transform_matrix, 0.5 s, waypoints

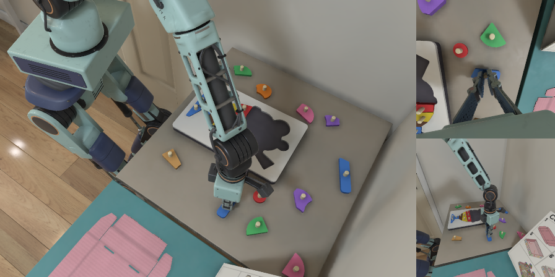R 511 -229 778, 1 0 -100, 6 -100 0, 10. Base. Camera 563 -558 1634, -16 49 -86, 95 31 0
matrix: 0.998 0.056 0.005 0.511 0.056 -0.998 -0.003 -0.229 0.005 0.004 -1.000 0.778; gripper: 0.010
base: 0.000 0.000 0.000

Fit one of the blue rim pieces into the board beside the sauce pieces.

matrix: 0.998 0.065 0.005 0.511 0.065 -0.998 -0.004 -0.228 0.004 0.004 -1.000 0.807; gripper: 0.000
